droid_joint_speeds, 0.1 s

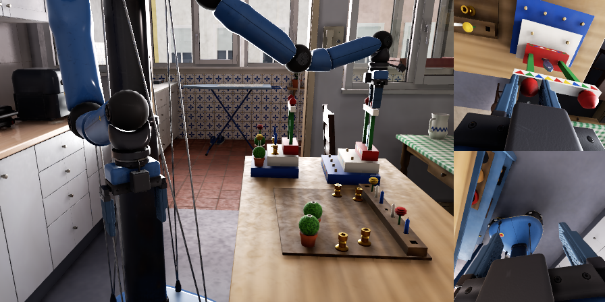R joints 0 8 101 0 -109 0, 480 -216 166, 0 0 -100, 0 -100 0, 94. L joints 67 49 58 1 -107 163, 321 777 298, 1 -2 -100, -77 64 -2, 36. Torso joints 830. Base. Camera 1123 -431 495, -80 54 -27, 56 83 0

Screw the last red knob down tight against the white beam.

[0.00, 0.00, 0.00, 0.00, 0.00, 0.00, 0.00, 0.00, 0.00, 0.00, 0.00, 0.00, 0.00, 1.00, 0.000, 0.000, 0.000, 0.00]
